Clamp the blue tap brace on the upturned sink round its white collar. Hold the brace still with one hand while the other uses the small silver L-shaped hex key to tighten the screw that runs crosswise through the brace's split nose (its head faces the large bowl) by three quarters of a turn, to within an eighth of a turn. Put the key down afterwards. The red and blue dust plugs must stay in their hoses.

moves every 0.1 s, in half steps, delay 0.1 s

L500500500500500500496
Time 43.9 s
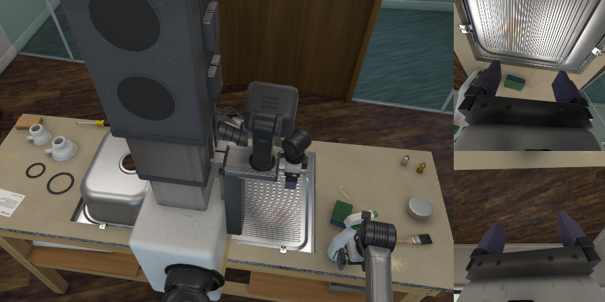C551 R582759350500600504600500500094e557716271 L546778441500600500518500598094e486756490

L509504498500510498500e513480515
L524510495503524495489e533450536
L540516492504540493500e559422549
L551520488506554489483e569426541
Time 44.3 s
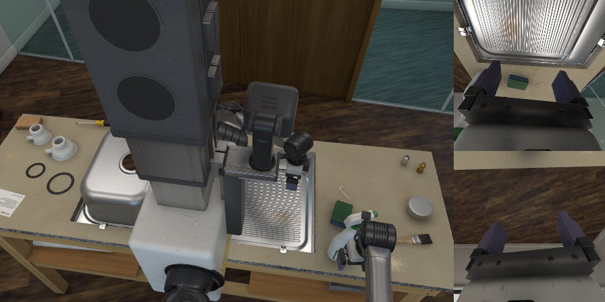C551 R582759350500600504600500500094e557716271 L553781440504600502539496592082e492747496

L556522487509562488500
L556524487509564488493
L553524491510562490500
L552522494514560491493
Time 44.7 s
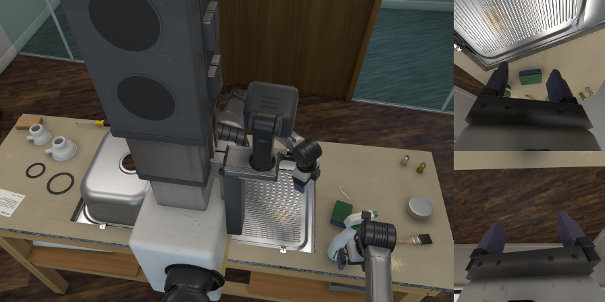C551 R581759350500600504600500500094e557716271 L563785438513599505572487569070e504741498

L551520498517560489500
L549520500519562490494
L546520503520560492500
L546520505522560492494
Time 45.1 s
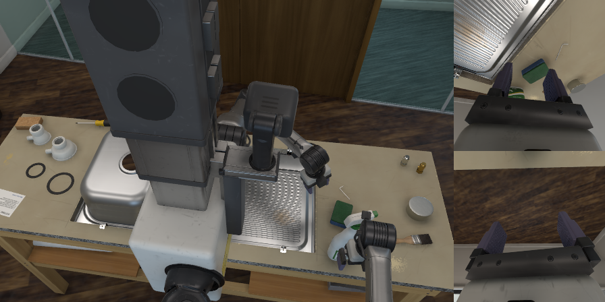C551 R581759350500600504600500500094e557716271 L575790438524596511594474523053e511742496

L543518507524558493500
L542518513526558493495
L541516517528556494500
L539514520529556496497
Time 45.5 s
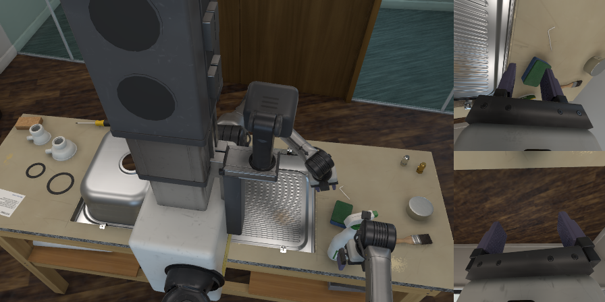C551 R581759350500600504600500500094e557716271 L583794440533593517593470482046e516741495

L536514522531556496500
L536512524533556499500
L535512528535554499500
L535510530535552499500
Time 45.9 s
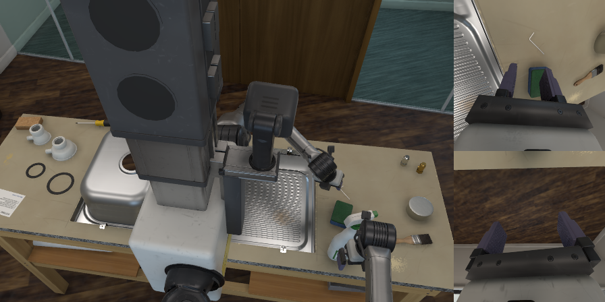C551 R582759350500600504600500500094e557716271 L591797446544586524573481435043e519739495

L528510530533548501500
L523508527528542502500
L520506522524534501500
L515504517518526500500
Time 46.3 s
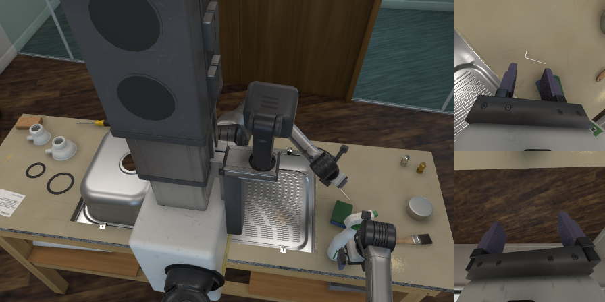C551 R581759350500600504600500500094e557716271 L596798451550582527553495416043e520736496

L510502512512516500500
hold
hold
hold
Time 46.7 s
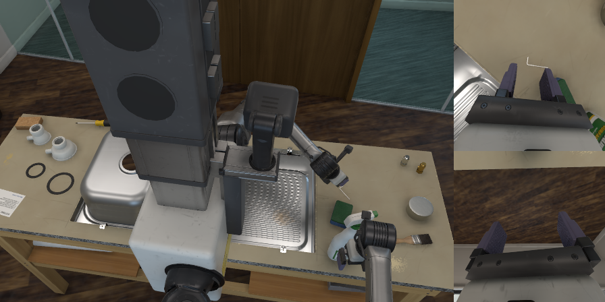C551 R582759350500600504600500500094e557716271 L597799453552581528547500412043e520736496

L507514504500500500493
L519530508500500500484
L526544512
L532550513500500500478
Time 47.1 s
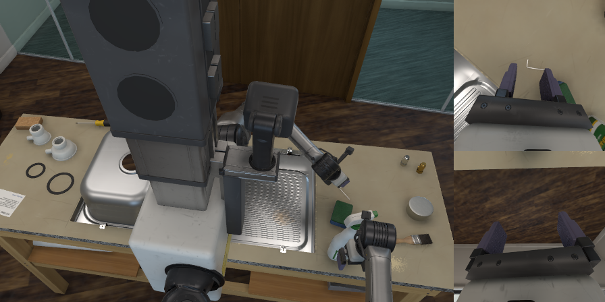C551 R581759350500600504600500500094e557716271 L601804454552581528547500412040e521739494

L532554515
L530554514500500500488
L522548511
L515538507
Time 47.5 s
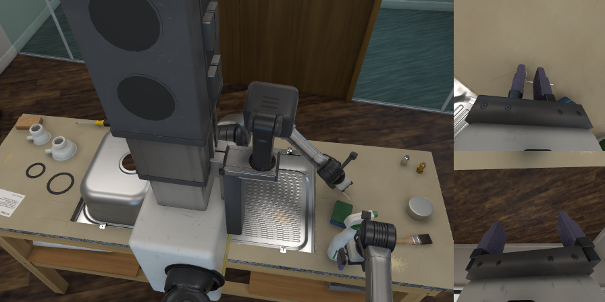C551 R581759350500600504600500500094e557716271 L607817457552581528547500412019e523746490

L509524504
L505514503
hold
hold
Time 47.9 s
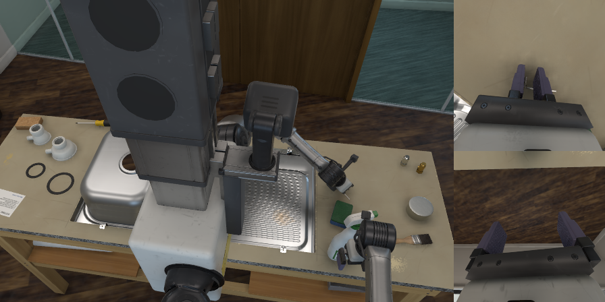C551 R581759350500600504600500500094e557716271 L608818458551581528547500412019e524747488

L504504503
L504502503500498498481
hold
hold
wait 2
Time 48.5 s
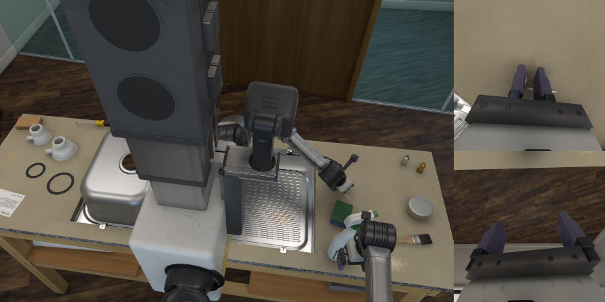C551 R581759350500600504600500500094e557716271 L608818458552581528548500412013e524748488

hold
L500502498
hold
hold
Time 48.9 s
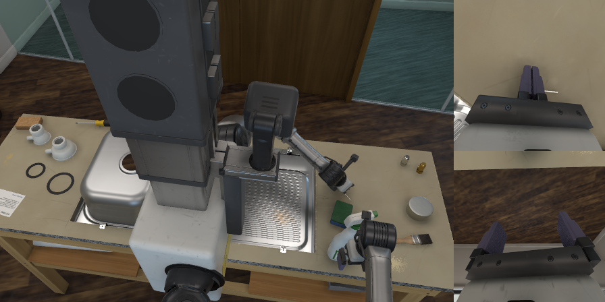C551 R582759350500600504600500500094e557716271 L608818458552581528548500412001e524748488

R500496500 L498498500
R500484500e500484500 L498484500e496486499
R500466500e500466500 L500466500e496468499
R500452500e500454500 L502452500e500456500
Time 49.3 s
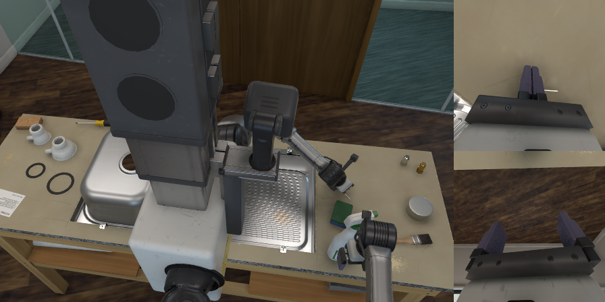C551 R581757350500600504600500500094e557712271 L608816458552581528548500412000e523744488

R500448500e500452500 L502446500e499452504
R500450500e500452500 L500450500e500454502
R500456500e500456500 L500456500e500456500
R500464500e500460500 L500466500e500460498
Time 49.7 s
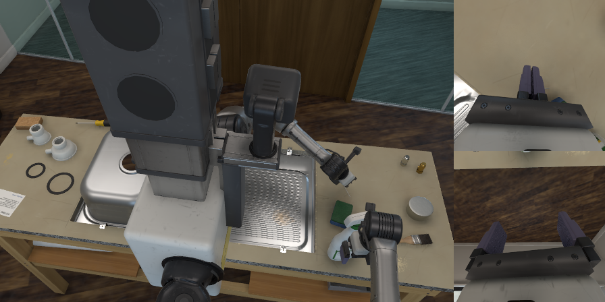C551 R581746350500600504600500500094e557702271 L608805458552581528548500412002e523735489

R500480500e498474500 L500478500e501472496
hold
hold
hold
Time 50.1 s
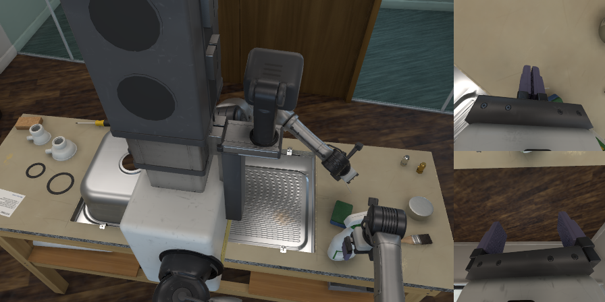C551 R582742350500600504600500500094e557699271 L608801458552581528548500412002e523731488

hold
R502498500502498498492 L500494498
R505494503512490490500 L500470492498504500500
R511488506522482480478 L501440484496506501500
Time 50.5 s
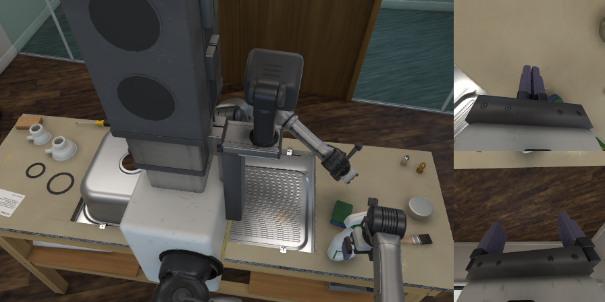C551 R582742350501600505600499502093e556699269 L608800457552581528548500412002e523730489

R518482512535472470500 L501414465494514501500
R521476515540466463479 L500404443491520502500
R520470512541464458500 L499402424487526501500
R518466510540462455483 L500408412485530501500
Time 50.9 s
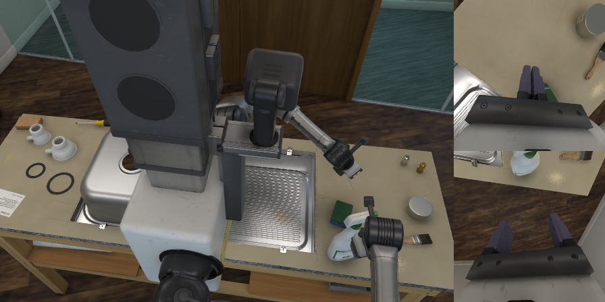C551 R585738353520593532594473519060e551703259 L608782448554582518537495407002e525721493

R516464510536462452500 L499412408484532499500
R512462509535464450484 L499412406484534499500
R509458506531464447500 L499412408484534497500
R507456504530466445487 L497412405482534496500
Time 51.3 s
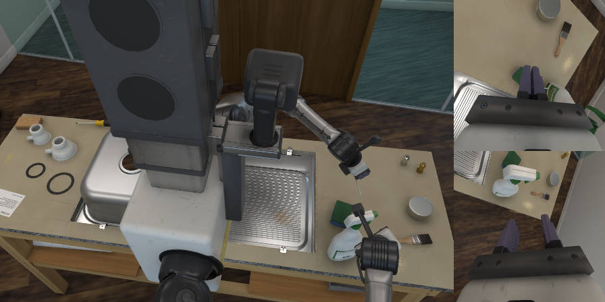C551 R588730355536570562570436531034e543709249 L608763429556583495514485402002e530718493

R504454503528468443500 L497410405483534494500
R500454502528468443494 L497410405483534494500
R494452499527470440500e474500468 L497410405483532492500
R493454496525472440500 L497410405483532492500
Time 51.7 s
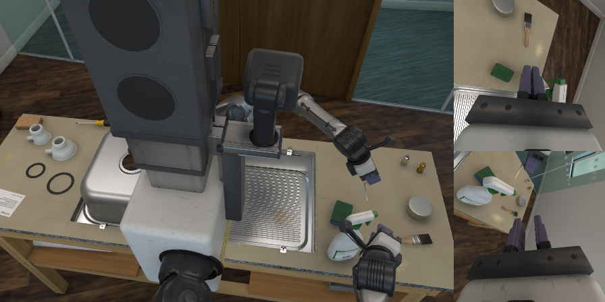C551 R589720356541538583529408527020e537712242 L607744409555579471489473404002e537718488

R491458496521476447500 L497412407484532490500
R491464496520480455500 L499410408484532489500e552510454
R491470494516486464500 L497410407484532489500
R493478494512490474500 L494412409484530489500
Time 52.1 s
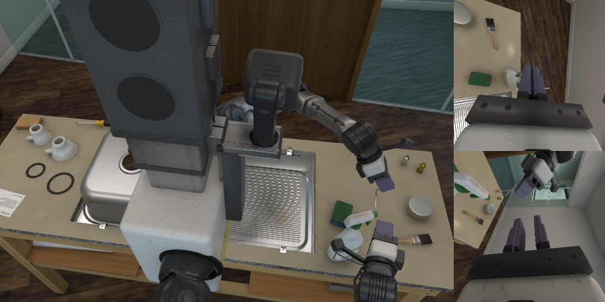C551 R587712355535510593489402515020e536703237 L606725389551570450466464413002e548719479

R495490497507494485500 L496422420484526489500
R498496500 L498434432486522491500
L497448446489518494500
L498460461491512494500
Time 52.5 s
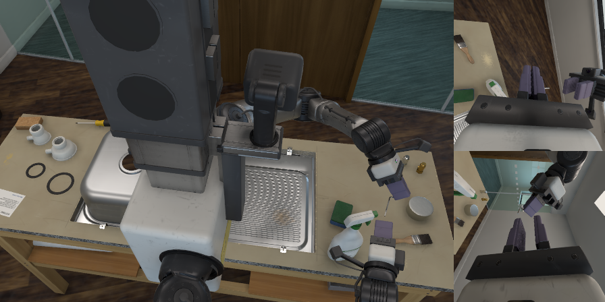C551 R586709354533503594479403510020e536700237 L605708371545560433447458427002e558718469

L498478479
L499494494498502498500
L500500500
hold
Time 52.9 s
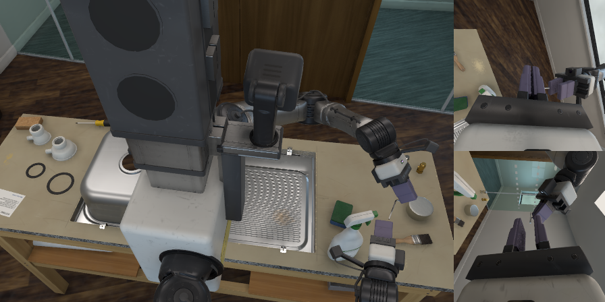C551 R586709354533503594480403510020e536700237 L605705368544557431444458429002e560718467

R502500502
R504500511
R508500520500500500497
R514500530
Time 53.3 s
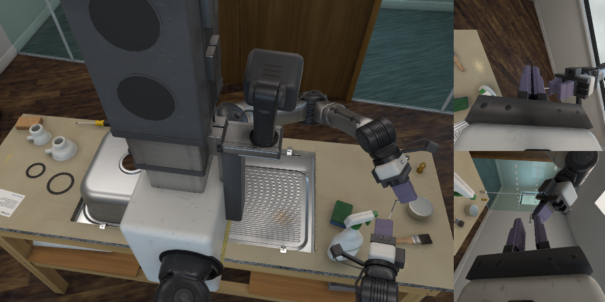C551 R587709356533503594480403510020e538702239 L605705368544558431444458429002e560718467

R517500534
R516500530
R510500519
R507498507
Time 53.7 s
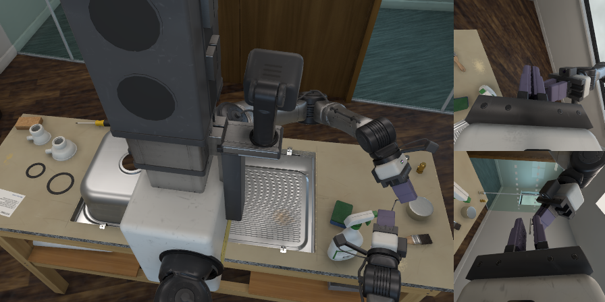C551 R590709362533503594480403510017e541704244 L605705369544558431444458429002e560718467

hold
R500500500
R498500500500500500484
hold
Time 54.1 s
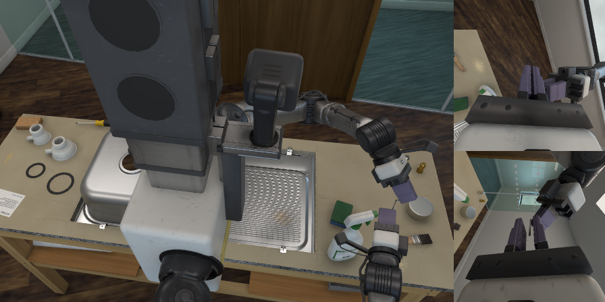C551 R590709362533503594480403510017e541705244 L605705368544558431444458429002e560718467

R500500500
hold
hold
hold
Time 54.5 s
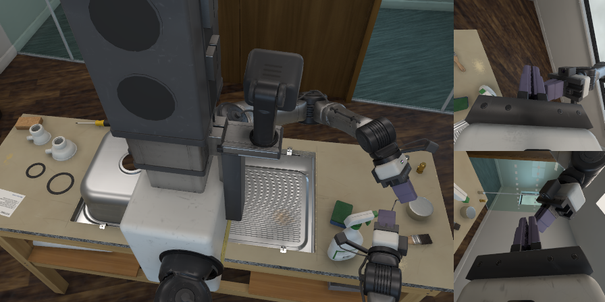C551 R590709362533503594480403510003e541705244 L605705368544558431444458429002e560718467

hold
hold
L500500500500500500510
hold
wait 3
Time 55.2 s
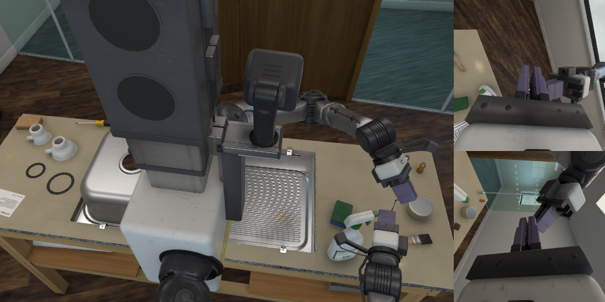C551 R590709362533503594480403510002e541705244 L605705368544558431444458429012e560718467

hold
L498498502
L496494507
L491488514500500500512
L487482522
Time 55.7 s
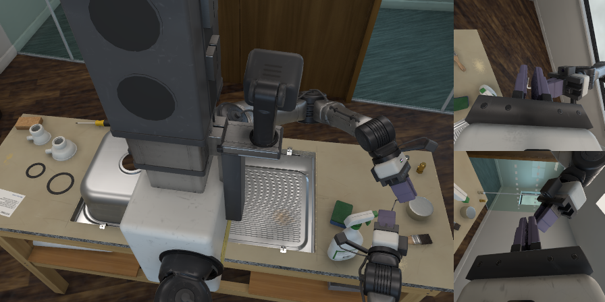C551 R590709362533503594480403510002e541705244 L603703371544557431444458429012e559717469

L485478525500500502536
L482478527
L485482523500500500540
L490486518500500500534
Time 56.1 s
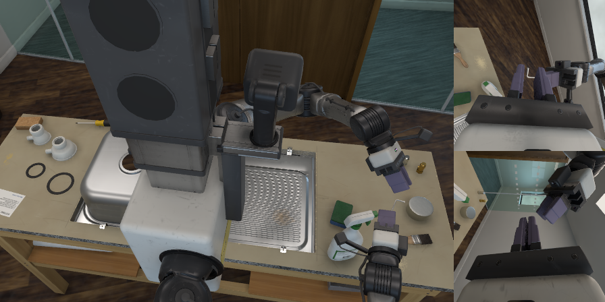C551 R590709362533503594480403510002e541705244 L600699376544558431444457429030e556714474

L494490509
L497496504
hold
hold
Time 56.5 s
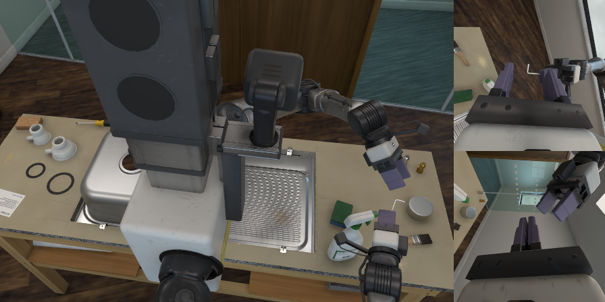C551 R590709362533503594480403510002e541705244 L600698377544558431444457429055e556713475

hold
B500500499
B500502497
B500504493
B500507489
B500509485
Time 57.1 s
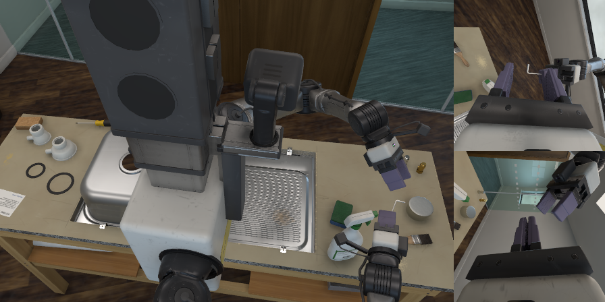C551 R591709362534503594480403510002e540705245 L600698376543558430443457430055e558713475

B499511481
B499513478
L498500500 B499516474
B499519471
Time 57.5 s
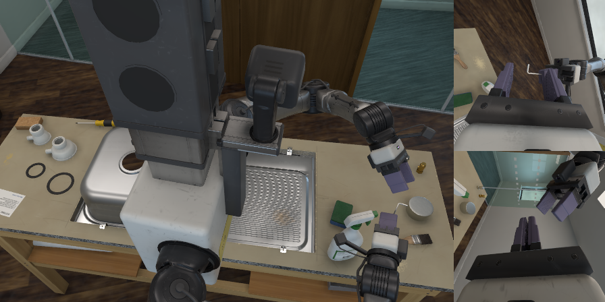C551 R591709359541503591480403512002e533705246 L602698373538558428438457434055e566713474

B498522467
B496525463
B495528460
B495531457
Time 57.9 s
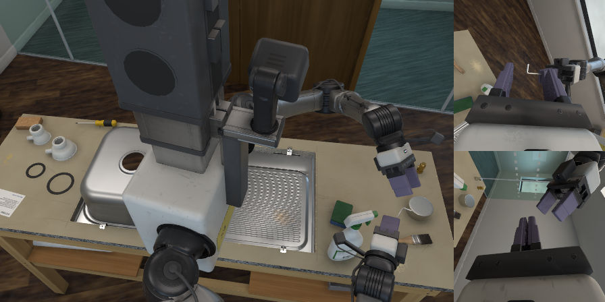C551 R591709357549503587482403513002e521705250 L603698370531558424433457440055e579713474

B493534455
B491537452
B489541449
B486544446
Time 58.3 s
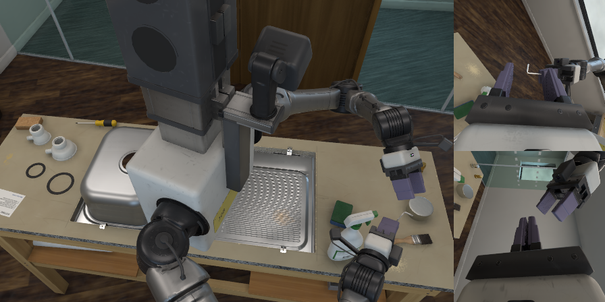C551 R590709356562503578484403516002e505705260 L604698366518558420424457451055e594713474

B483546444
B480548441
B476551439
B472553437
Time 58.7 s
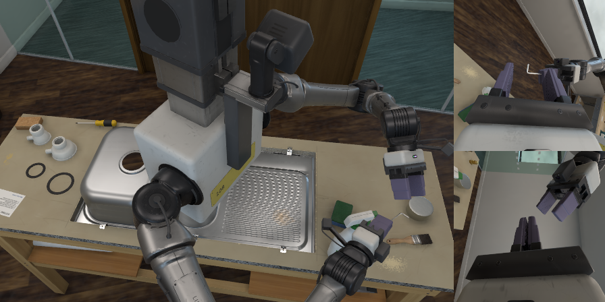C551 R587709358573503568487403518002e486705279 L601698366506558419417457463055e610713474

B468554435
B465555434
B461555433
B456555432
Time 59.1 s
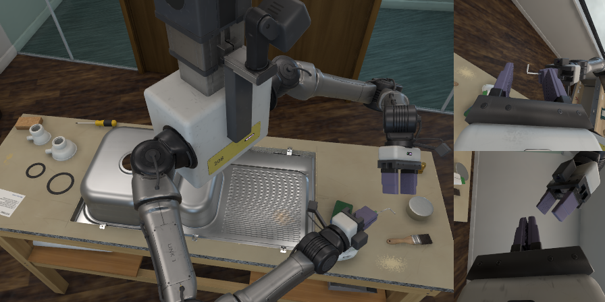C551 R579709365585503553490403521002e463705308 L595698370490558419412457480055e624713474

B451555431
B447553430
B444551429
B441549428
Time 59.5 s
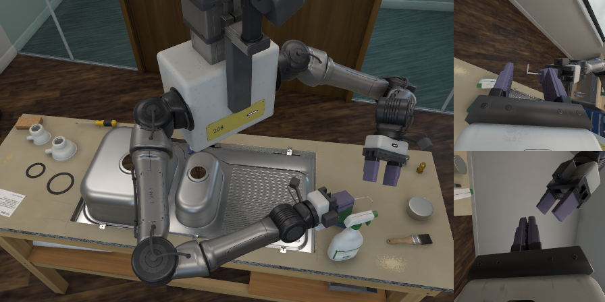C551 R566709378594503534495403522002e441705347 L583698380474558423410457499055e632713476

B438546429
B436542429
B434539429
B433535429
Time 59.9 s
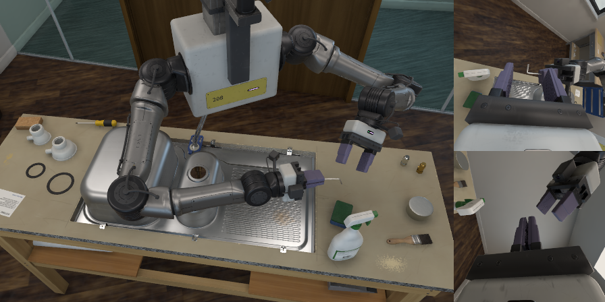C551 R550709396599503513500403523002e420705392 L567698394458558430411457518055e635713478

B432530430
B432526431
B432523432
B434518434
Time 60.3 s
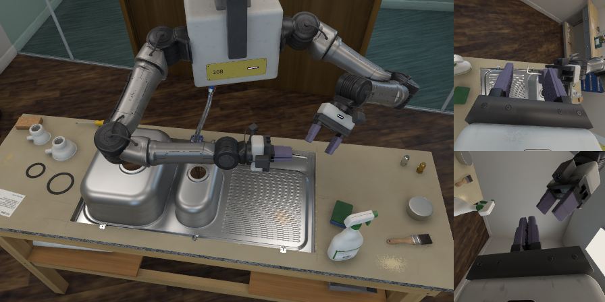C551 R530709421599503490505403522002e404705441 L546698415443558442418457538055e631713480

B436514435
B438511436
B441507438
B444503440
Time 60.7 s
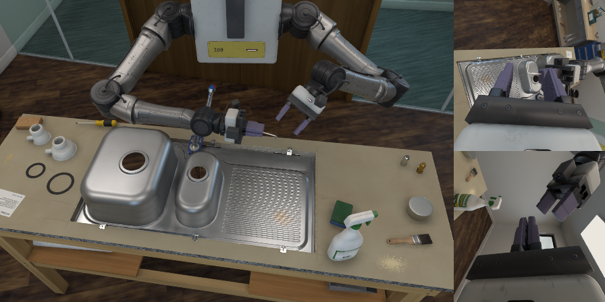C551 R514709441596503473509403521002e391705487 L529698433434558452425457551055e622713483

B448501443
B451500445
B454497448
B458495450
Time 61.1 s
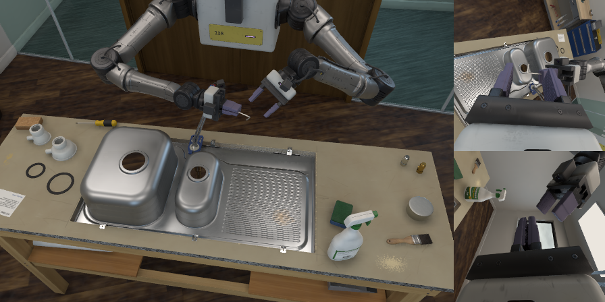C551 R497709462591503458512403519002e384705528 L510698452427558464435457563055e611713486

B462495453
B466494456
B469493459
B473493462
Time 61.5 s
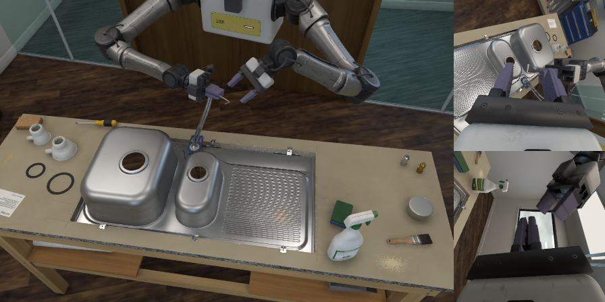C551 R481709483583503444515403517002e380705560 L493698470422558475445457572055e599713488

B476493465
B479494469
B482494473
B485494476
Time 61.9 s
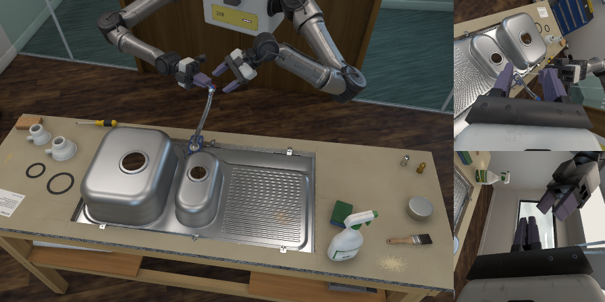C551 R473709494578503437516403516002e378705582 L483698481420558482452457577055e589713489

B487495480
B490496484
B493497487
B495498490
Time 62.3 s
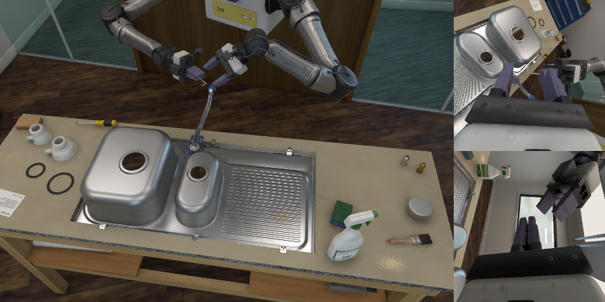C551 R467709502574503433517403515002e377705593 L476698488419558487457457579055e584713490

B497499495
hold
hold
hold
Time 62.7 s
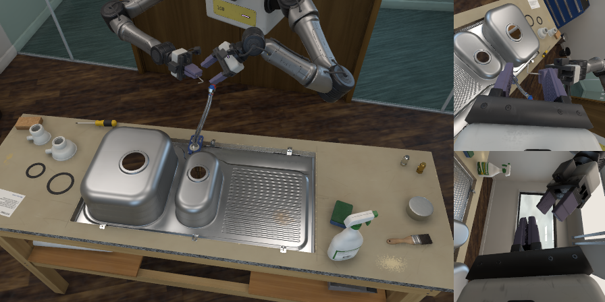C551 R466709503573503432517403515002e377705595 L476698489419558488457457580055e583713490

hold
R499500504507498485500 L495504495498496508497
R496502507515498468500 L490508488496492520492
R492502511522498452500 L487512485492488527500
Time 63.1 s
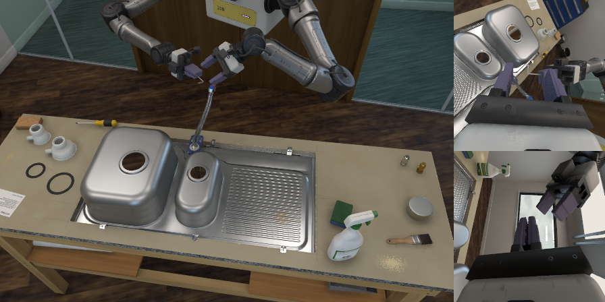C551 R466709504574500433510401511002e377704596 L475698488417554486458456579055e584715491

R489504512526496442500 L485514483491486533487
R486504509527496438500 L485516483488486536500
R484506509529498439500 L485516483486488536487
R484508509529500437500 L487518485484494536500
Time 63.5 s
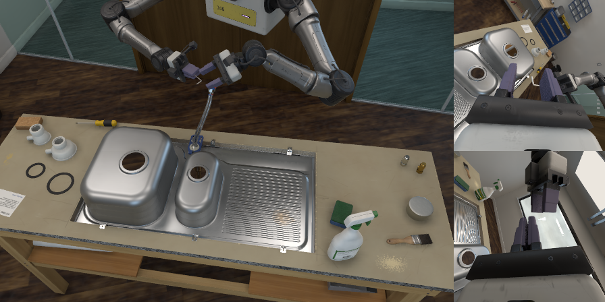C551 R463710506572482433468406492002e377708598 L472701485409531474461452579038e586726498

R480506508527500436500 L488522487482498537494
R478508506527502438500 L489526492479500534500
R475512503529504439500 L488528498477506532493
R473514503527504438500 L491532502476512528500
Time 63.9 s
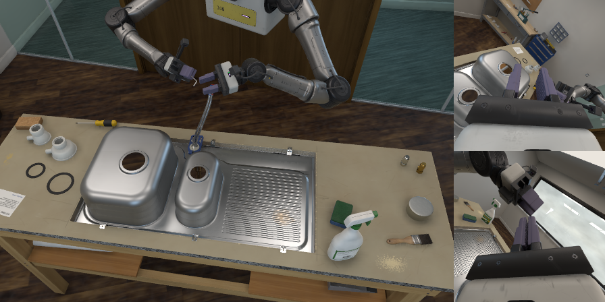C551 R458712508556465425426439473002e379720603 L469707483404500472475456586023e588738506

R471516502527506438500e514546523 L493536507474516525494
R469520502529508437500e514544523 L491540512476522519500
R469524502529508439500e516542524 L492544517474526515495
R469528502529510439500e516540524 L496546518476530509500
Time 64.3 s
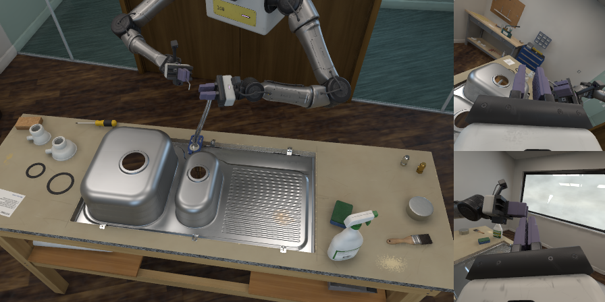C551 R452716508534461415406485469002e382729609 L467716485402482489495471596012e591735506

R467532503529512441500e516536522 L498550522477532503497
R467534503529514439500e514534521 L499552522478532498500
R466538505531516441500 L501554525479534494500
R468542506531516441500 L503556525482534490500
